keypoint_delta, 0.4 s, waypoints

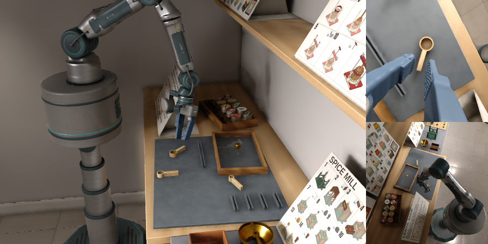R -44 770 1454, -20 96 -21, -74 0 67, 24. Base. Camera 847, -2 43 90, 100 4 0

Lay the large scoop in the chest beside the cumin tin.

R504551497499500501499500501 B500500500
